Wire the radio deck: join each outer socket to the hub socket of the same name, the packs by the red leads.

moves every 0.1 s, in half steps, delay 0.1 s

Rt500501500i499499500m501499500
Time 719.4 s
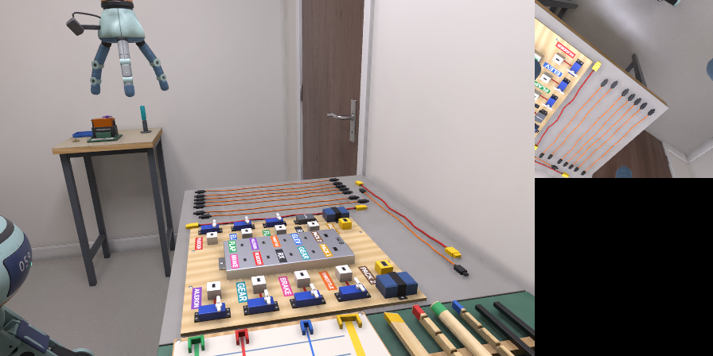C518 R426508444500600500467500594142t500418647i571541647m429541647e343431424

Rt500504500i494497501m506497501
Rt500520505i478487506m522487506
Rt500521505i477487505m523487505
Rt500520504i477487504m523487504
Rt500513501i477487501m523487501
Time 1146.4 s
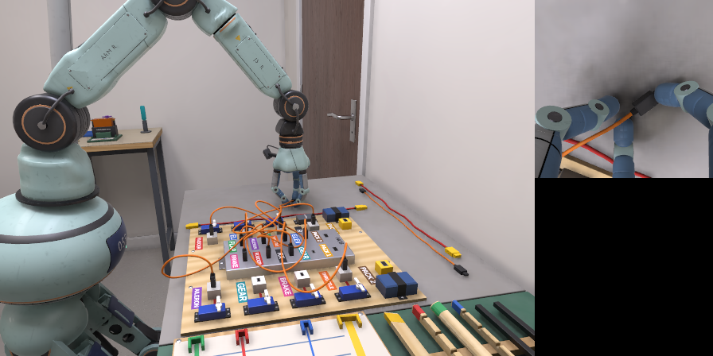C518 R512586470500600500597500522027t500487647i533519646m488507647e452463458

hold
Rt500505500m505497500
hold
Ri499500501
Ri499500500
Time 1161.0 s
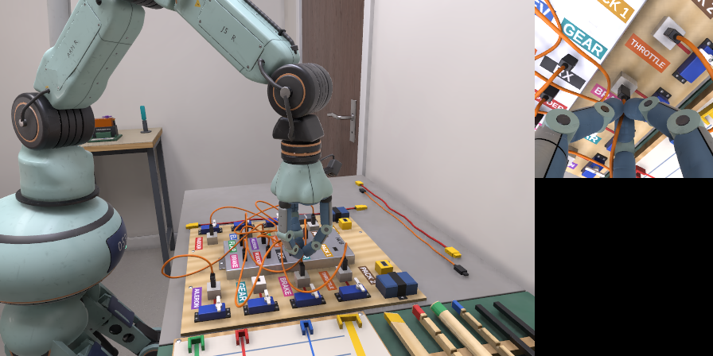C518 R511570382500600500528500404002t500491647i507504647m492505648e447461418

Rt500479502i513508502m487507501
R500502500t500473503i517510503m484509503
Rt500472502i517510503m483510503
Rt500474499i517509501m483509501
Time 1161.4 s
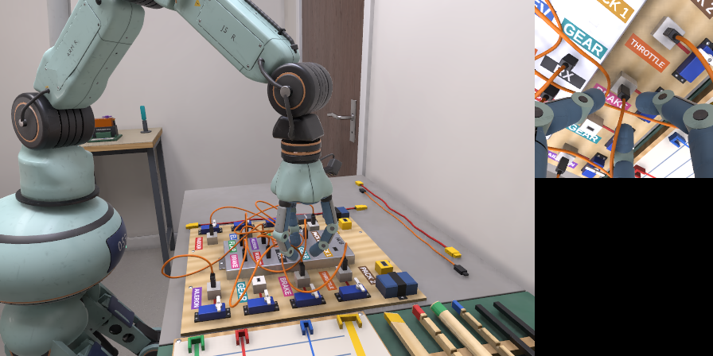C518 R511570382500600500528500404036t500469648i520512648m479512648e447461418

Rt500480498i517509501m484509500
Ri517509499m484509499
Rt500494499i516509498m484509498
Ri513508497m487508497
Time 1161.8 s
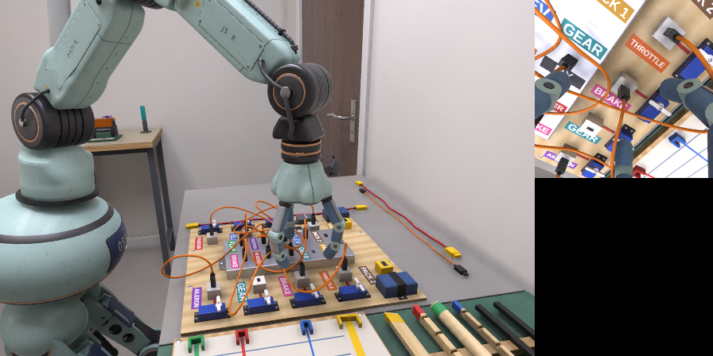C518 R511570382500600500528500404085t500441647i540523649m460523649e447462418

Rm491505498
hold
hold
hold
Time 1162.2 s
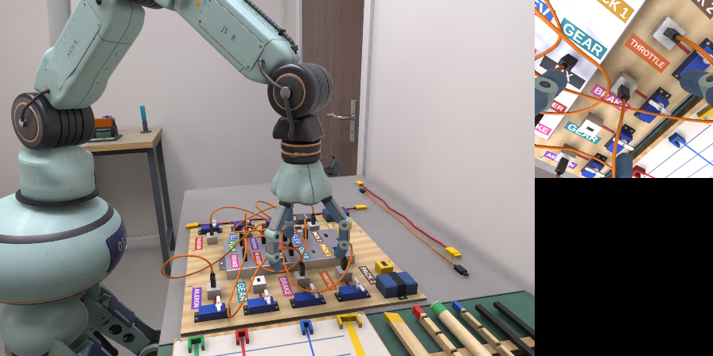C518 R511570382500600500528500404106t500439647i553530647m447531647e447462418

R500472500
R500442500
R500416500
R503400499
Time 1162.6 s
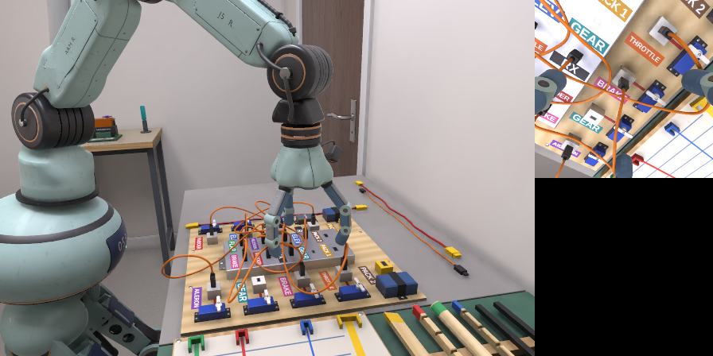C518 R511562382500600500528500404107t500439647i553531646m447531647e445459419

R503392499
R500398500
R500418500
R500444500
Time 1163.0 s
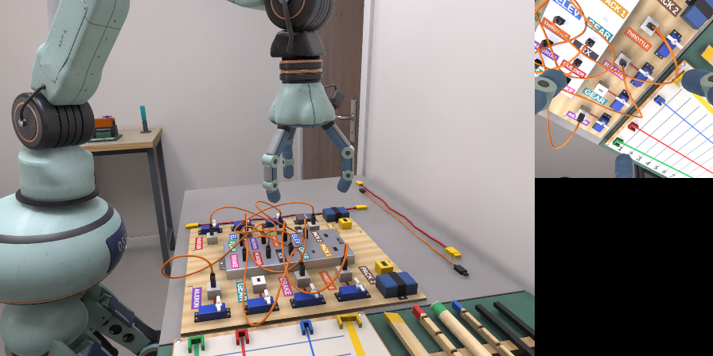C518 R511540382500600500528500404107t500439647i553531646m447531647e439453422

R503472499
hold
R500500500
hold
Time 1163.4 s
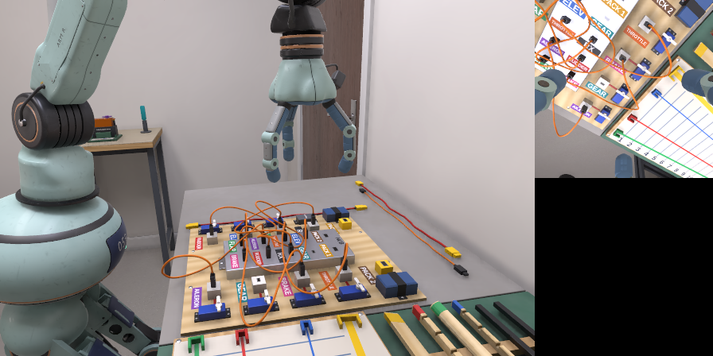C518 R511534382500600500528500404107t500439647i553531646m447531647e437451423

hold
B501497500
B504491500
B507484500
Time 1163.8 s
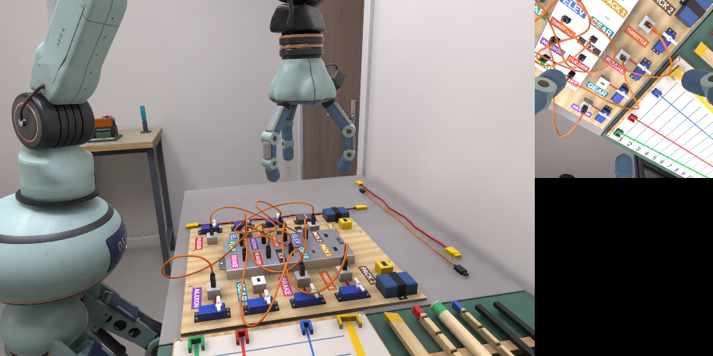C518 R511534382500600500528500404107t500439647i553531646m447531647e438451423

B510478500
B513474500
B515470500
B516467500
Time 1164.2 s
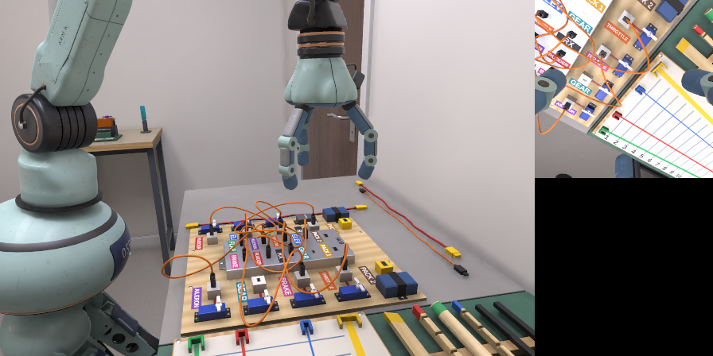C518 R517534373500600500528500404107t500439647i553531646m447531647e443451415

B516466500
B517465500
B516467499
B515469499
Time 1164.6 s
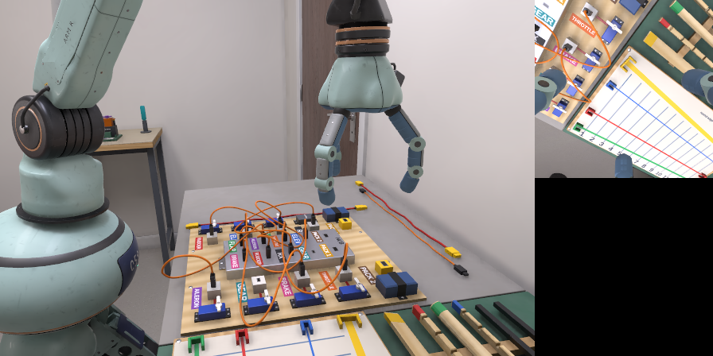C518 R527534359500600500528500404107t500439647i553531646m447531647e453451401

B513472500
B512475500
R500500500 B509480500
B507487500
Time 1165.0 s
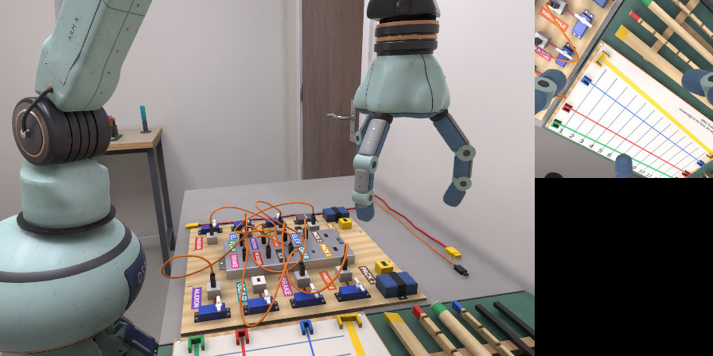C518 R534534348500600500528500404107t500439647i553531646m447531647e461451390

B503494500
hold
hold
hold
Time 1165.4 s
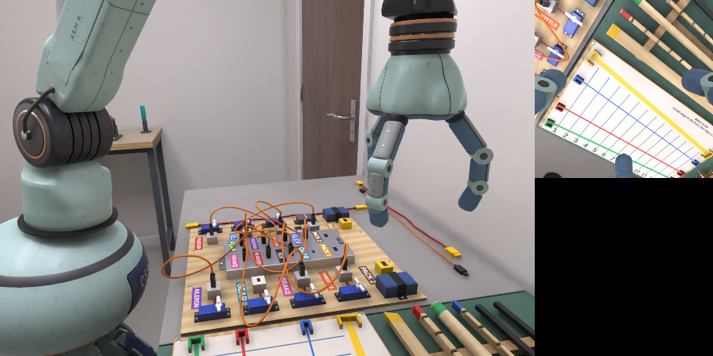C518 R536534346500600500528500404107t500439647i553531646m447531647e463451386

hold
hold
R514506514500476500500t500514500i489494500m510494500
R527512528500448500500
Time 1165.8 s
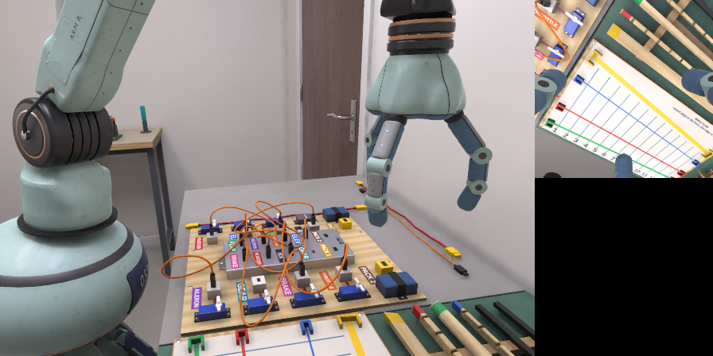C518 R536535346500600500530500405106t500439647i553531646m447531647e463451387

R538518539500430500500i489494500m510494500
R544520546500418500500i489494500m510494500
R547520549498412499500i490494500m510494500
R545520548498412499500t500502500i495497500m510495500
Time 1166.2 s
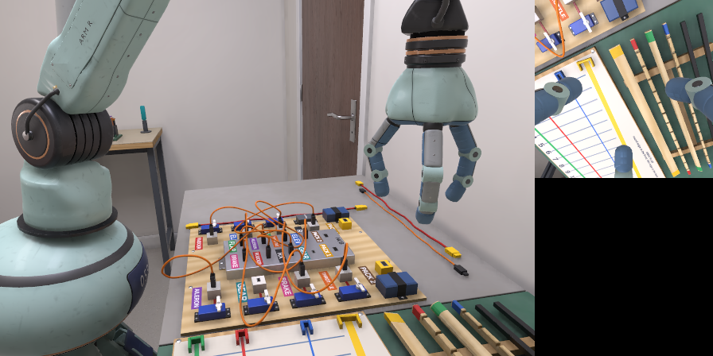C518 R545538355500600500575500434077t500452647i539523647m459523647e467454389

R547520549500412500500t500510500i496497500m505498500
R547522549500414500500t500504499i496497499m504498499
R545528548500414500500t500515497i480488494m518489494
R545532548500412500500t500505499i495497499m506496499
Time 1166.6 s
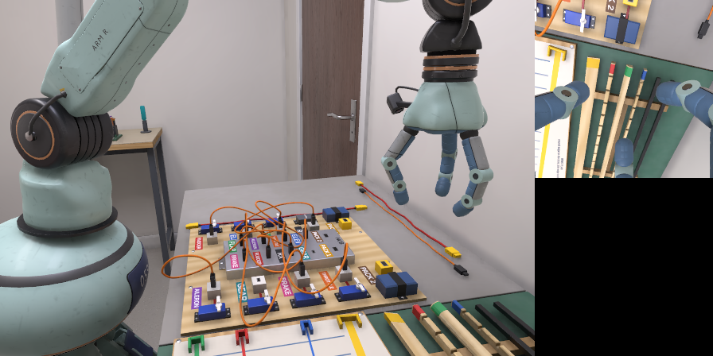C518 R555543366500600499600500494062t500459646i533519646m467519646e474459392

R547542549499412502500t500518496i483490494m519489493
R545548548499414502500t500497502i509506503m491505503
R547556549500412500500
R546558547500414500500t500491502i512507504
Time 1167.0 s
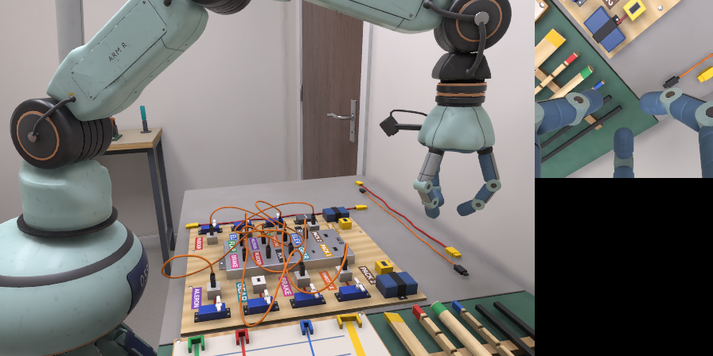C518 R565553376499600498582501557040t500469645i524514644m477513644e482468395

R545558548500412500500
R545556548500412500500t500499500
R545554548498414499500
R544552546498418499500
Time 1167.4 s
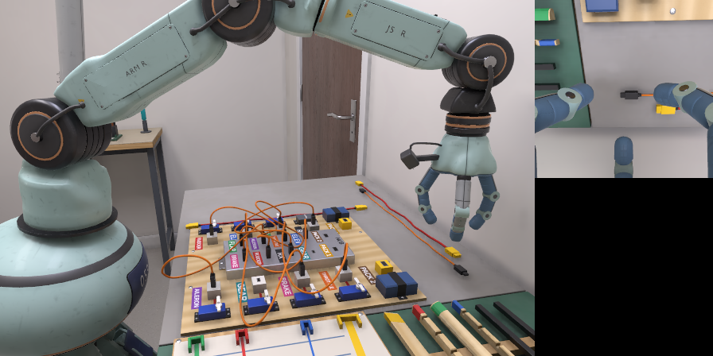C518 R575565387500600498530502595058t500463646i532519647m468518647e491480399

R536552538500432500500
R524548525500452500500
R512528513500476500500
R503510503500492500500
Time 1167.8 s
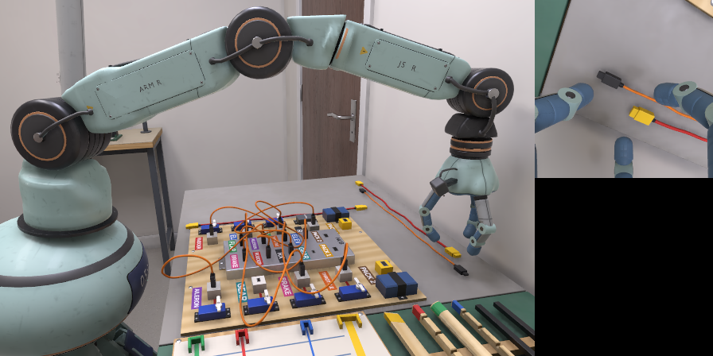C518 R582575394500600498486502599059t500463647i532519647m468519647e497493402

hold
hold
Ri491495500m509495500
Ri490494502m510494502
Ri490494502m510494502
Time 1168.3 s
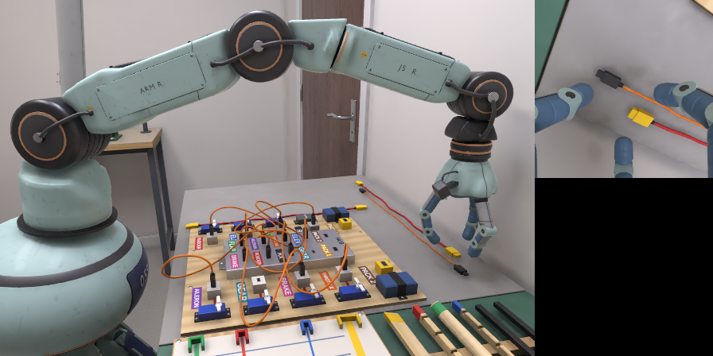C518 R582576394500600498484502599057t500463647i531518647m469518647e497494403

Ri488493500m512493500
Ri487493498m513493498
hold
hold
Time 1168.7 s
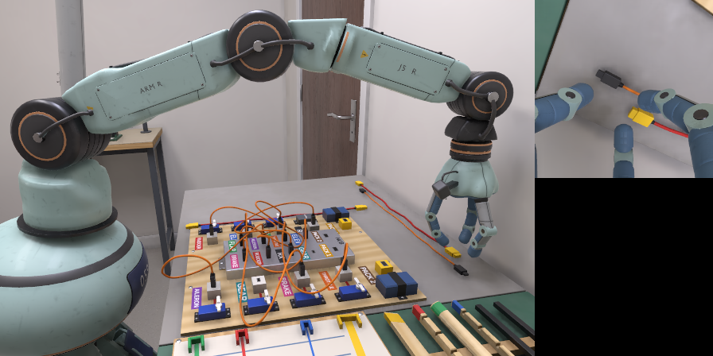C518 R582576394500600498484502599036t500463647i517510648m483510648e497494403

hold
hold
R496518499502498501500
R493534497504496500500
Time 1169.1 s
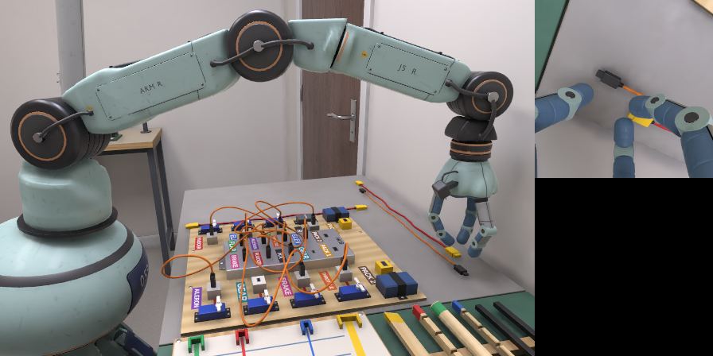C518 R582576394500600498485502599027t500462647i512507646m488507646e497494403

R494538498
R496532499502498501500
R498526499
R500520500
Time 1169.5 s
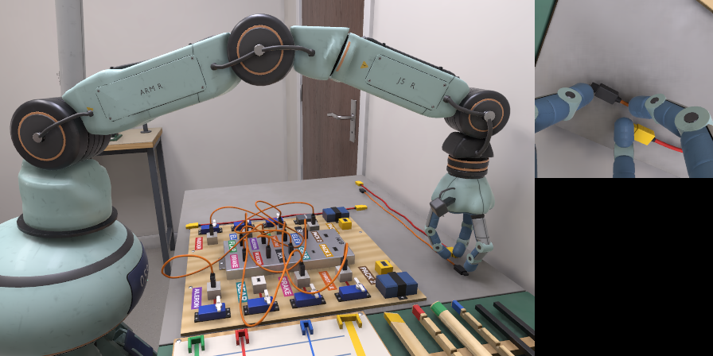C518 R580583394500600500482500598027t500463647i511507646m488507646e498496402

R500512500
hold
hold
Ri495497500m505497500
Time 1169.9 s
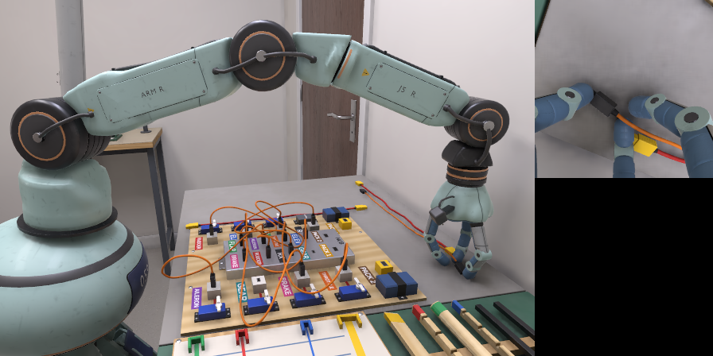C518 R580586394500600500482500598027t500462647i511507646m488507646e498498401

Rt500501499
Rm506497500
Rt500502499i498499500m506496499
Rt500501500m506496499
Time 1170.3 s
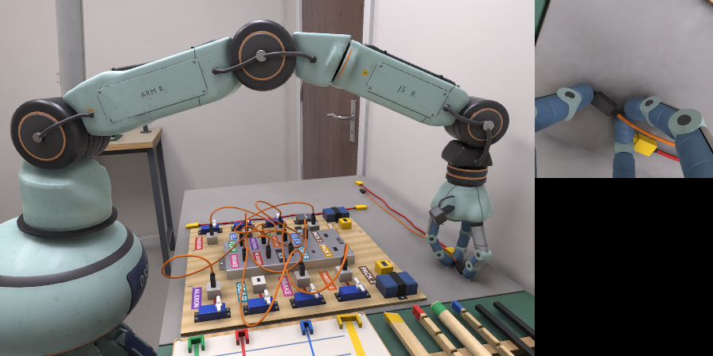C518 R580586394500600500482500598021t500463646i507505647m492504647e498497402

Rt500499501
hold
R500502500m501500499
Rm498501499
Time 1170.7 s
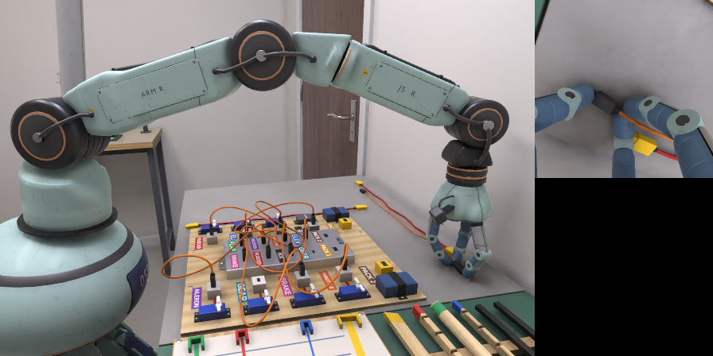C518 R580586394500600500482500598018t500463647i508504647m496502647e498497402

Rm498502499
Rt500501500m498502500
hold
R500500500498500499500t500501499i498499499
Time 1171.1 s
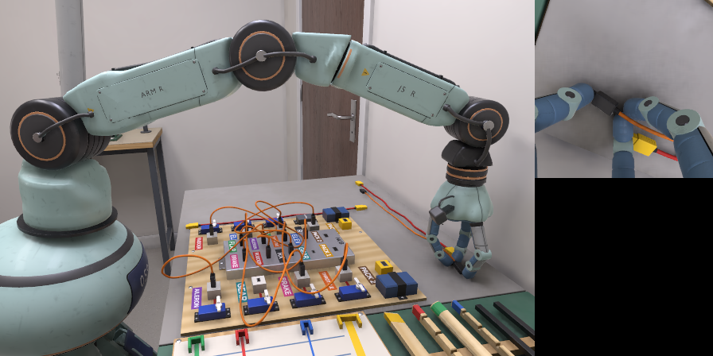C518 R580586394500600500482500598020t500463647i507504647m493503646e498498402

R499488502491498496500t500501499
R500476504481496494500
R497470507461492491500t500499500i499500500
R497470512444490488500i500499500
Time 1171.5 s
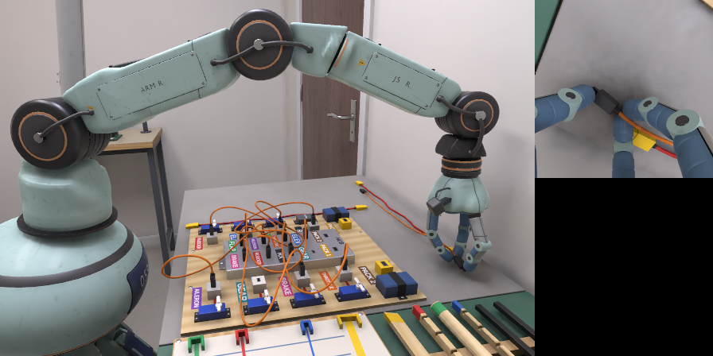C518 R580582394503599489480511597019t500464646i507504647m492504647e497494404

R498472514444490488500t500498501i500499500
R500478511454492490500t500499501i500500499
R500488504472496495500
R499496502
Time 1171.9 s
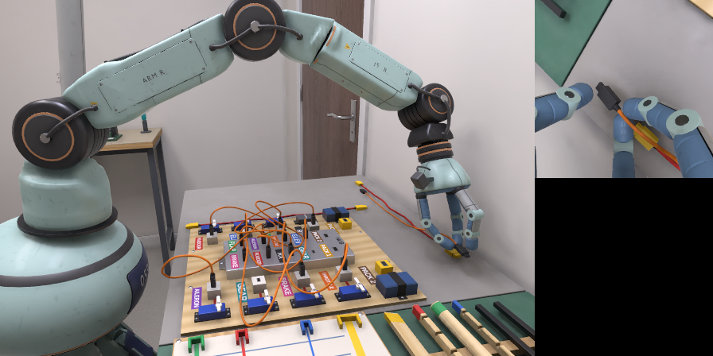C518 R580577395513589455477546585021t500462647i507504647m492504647e494486415

hold
hold
Ri499500501
hold
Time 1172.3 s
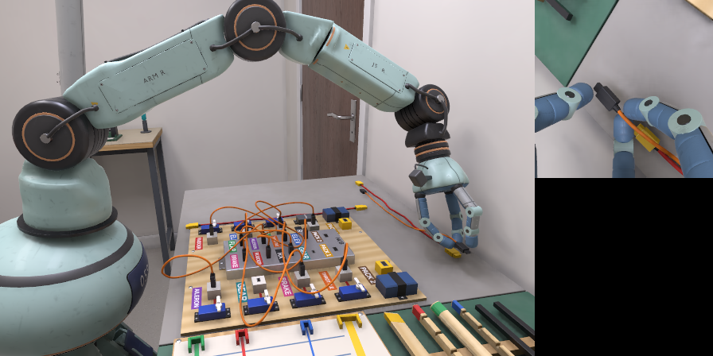C518 R580577395513587453477549584021t500462647i508504646m492504647e494486417

Ri499500500
hold
Rt500508500
Rt500513504
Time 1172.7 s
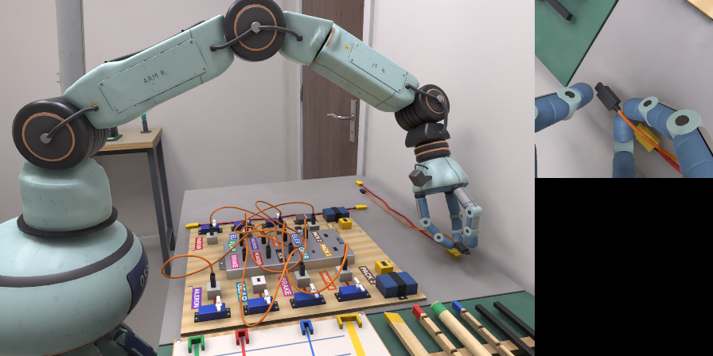C518 R580577395513587453477548584020t500462647i507504647m492504647e494486417

Rt500514503
Rt500516501
Rt500519497
hold
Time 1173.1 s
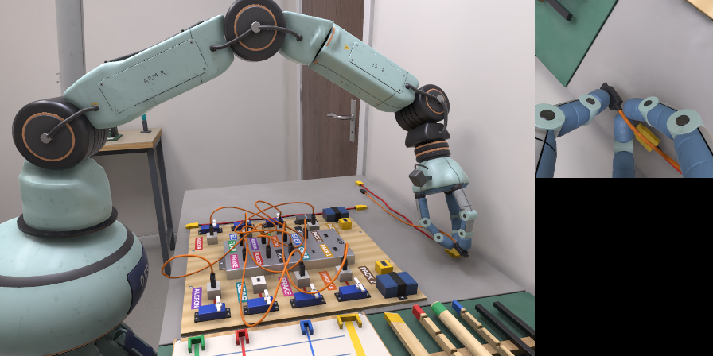C518 R580577395513587453477548584009t500480650i507504647m492504647e494486417

Rt500511497
Rt500510496
Rt500510495i499498499
Rt500509495i499496499
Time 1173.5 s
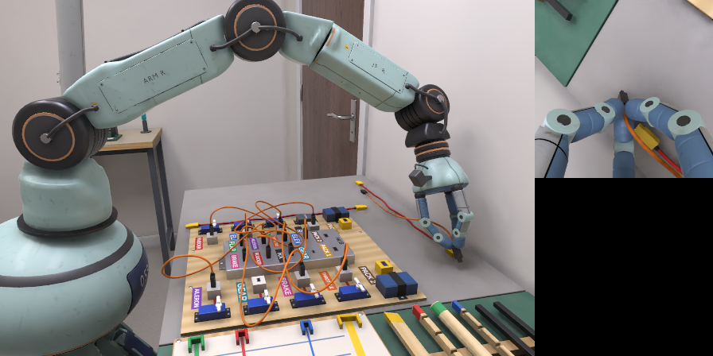C518 R580577395513587453477548584001t500492647i507506647m492505647e494486417

Ri499494499m501499500
Rt500507495i498492498m502498499
Rt500506495i498490498m502497499
hold
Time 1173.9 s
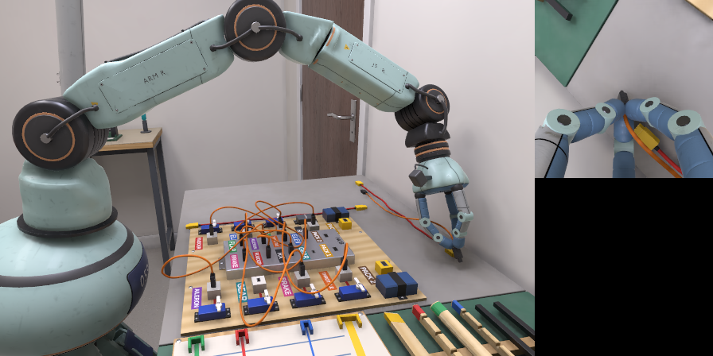C518 R580577395513587453477548584001t500492647i507505647m493504647e494486417

hold
hold
R489470500504510495500
R476436501509522489500
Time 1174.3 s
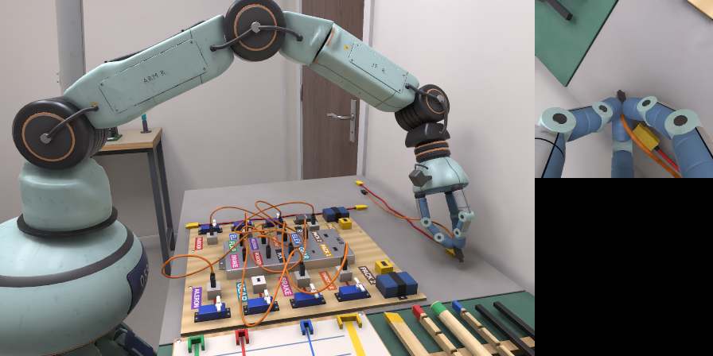C518 R580576395512588453478548585001t500490647i507503647m493502647e494486417

R457418504516538483500
R439414506522556479500
R429430506526568478500
R422452505529576477500
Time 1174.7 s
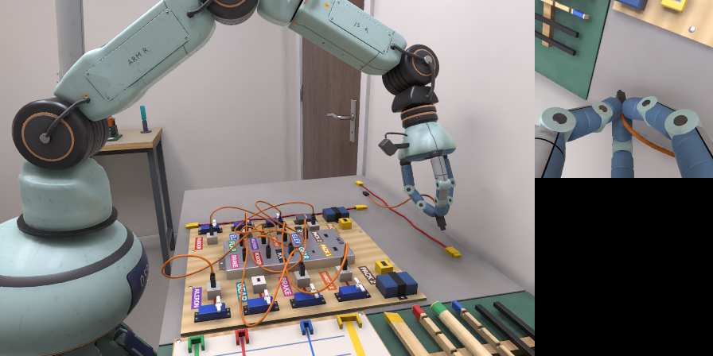C518 R569559396512591461514537592001t500490647i507503647m493502647e485470415

R418474506528580479500
R415490507526584483500
R417498508528584485500
R420500507526582489500
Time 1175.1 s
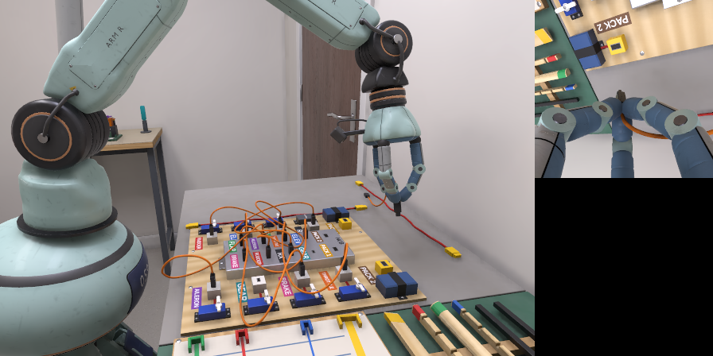C518 R551555398507597475569513572001t500490647i507503647m493502647e472455412

R418506506525584493500
R418516506524584494500
R417534508523584496500
R422552507522580500500
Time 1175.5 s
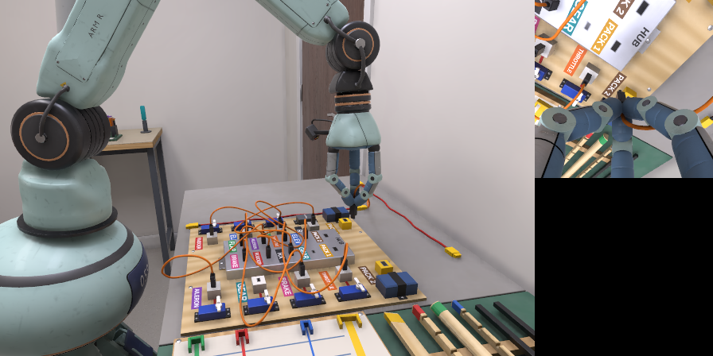C518 R534557400503599490598499519001t500490647i507503647m493502647e461447409

R440562504516562502500
R465558501510538502500
R482536501506518502500
hold
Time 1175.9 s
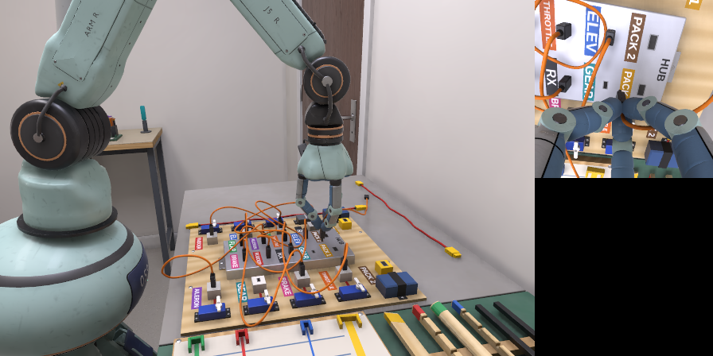C518 R522570401500600500598500478001t500490647i507503647m493502647e460446407

R500500500500500500500
R500500500
R498502499
R488506497
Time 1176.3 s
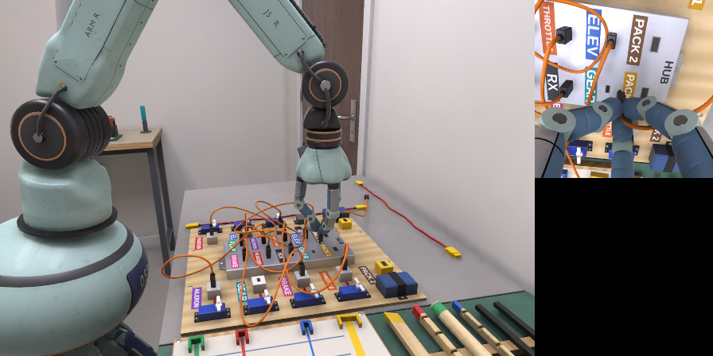C518 R522570401500600500597500478001t500490647i507503647m493502647e461447407

R478510495
R483510495
R493510495
R501508496
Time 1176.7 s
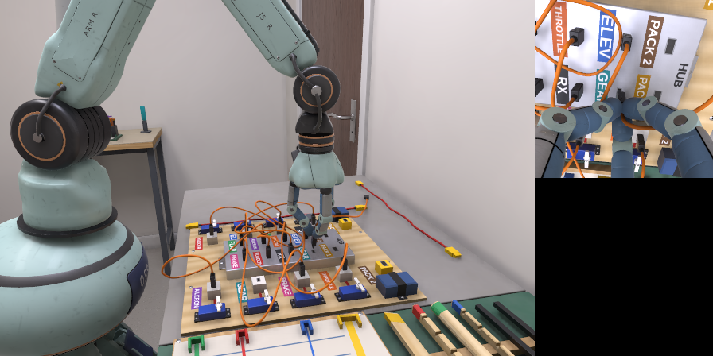C518 R519572400500600500597500478001t500490647i507503647m493502647e460446407

R501508496
R501508496
R500508496
hold
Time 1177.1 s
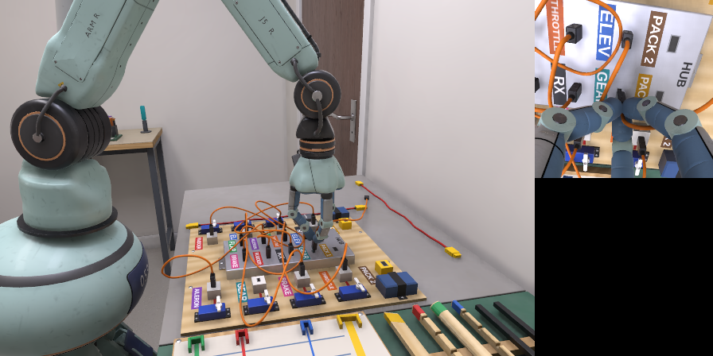C518 R519574399500600500598500478001t500490647i507503647m493502647e461447406

Rt500504500i500502500m500503500
R500504500t500505500i500503499
Rt500507500i500504499m500502500
Rt500506499i499501499
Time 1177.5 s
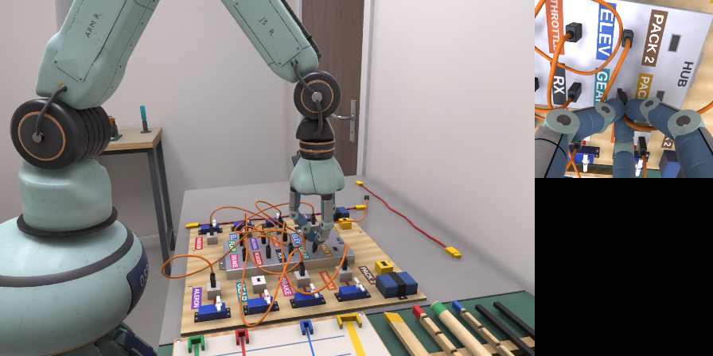C518 R519574399500600500597500478001t500493647i507506647m493505647e462447406

Rt500503499i499498499m501499500
Rt500500498i499496499
Rt500496498i499495500
R496500500500494500500t500494497
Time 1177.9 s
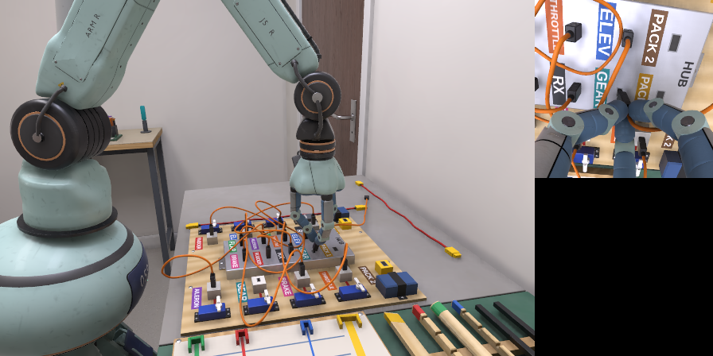C518 R519574399500600500597500478002t500494646i508508647m492505647e462447406

R490500503500488500500t500493498
R487502506500486500500t500498501i499496499m501499499
R488502504500488500500t500502502i498495498m502499498
R491504501500480500500i498495498m503499498
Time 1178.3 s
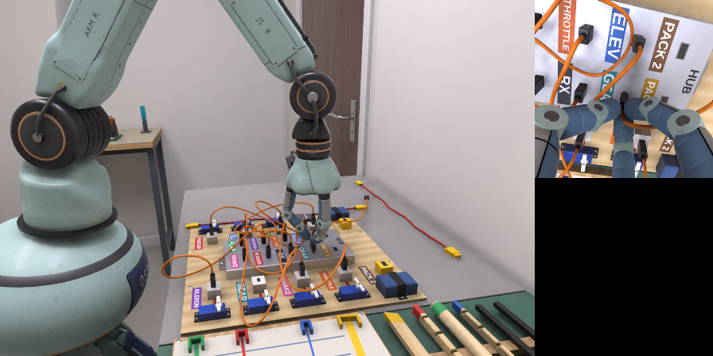C518 R517574399500600500599500486003t500488645i508504647m493504647e461447406

R496504500500466500500t500503501i497495498
R498506499499484502500i496495498
R501508498499518502500m503501500
R503510499500540500500i495494497
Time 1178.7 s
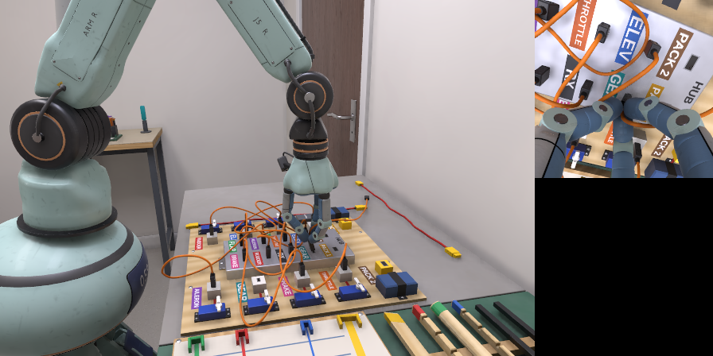C518 R516574399500600500600500497002t500490647i508504647m493503646e460446406

R503510499500546500500
R500514500500522500500i499501499m499500500
R500516500499488502500i498502499m497500501
R498520499499478502500i497503499m496500501
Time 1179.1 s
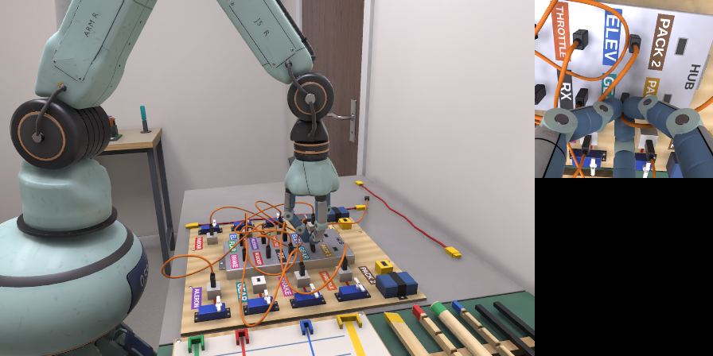C518 R517575399501600500597499475001t500490647i508503647m494504646e461447406

R498524499500484500500i495502499m495500502
R496524500499490502500i495501500m495499503
R494526500i494500501m496499504
R494524500501500503500
